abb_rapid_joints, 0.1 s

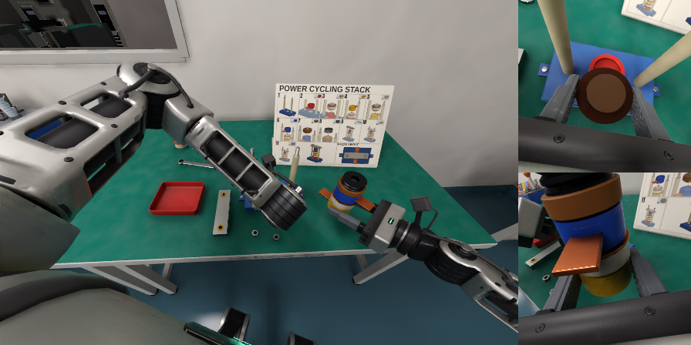R joints 20 60 -52 115 -36 15 -95, 417 -96 119, 46 87 -17, 88 -47 0, 53. L joints 92 16 -120 120 41 -94 -47, 424 80 94, 67 22 -70, 31 -95 0, 58. Torso joints 417. Base. Head 17 46. Camera 118 24 491, 66 21 -72, 30 -95 0
T_ROB_R: MoveAbsJ [20.1,59.8,-51.5,114.7,-35.6,14.8,-94.9], vmax, fine, tool0;
T_ROB_R: g_MoveTo 53.4;
T_ROB_L: MoveAbsJ [92.2,15.5,-119.5,120.4,41.0,-93.7,-47.1], vmax, fine, tool0;
T_ROB_L: g_MoveTo 58.3;
Set_torso [416.5];
Set_base [0.0,0.0,0.0];
Set_head [17.5,45.9];

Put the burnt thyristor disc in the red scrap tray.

T_ROB_R: MoveAbsJ [19.9,59.8,-51.3,115.0,-35.5,14.7,-95.0], vmax, fine, tool0;
T_ROB_R: g_MoveTo 43.3;
T_ROB_L: MoveAbsJ [93.4,20.4,-122.7,128.8,37.9,-95.2,-44.4], vmax, fine, tool0;
T_ROB_L: g_MoveTo 48.2;
Set_head [17.3,45.7];
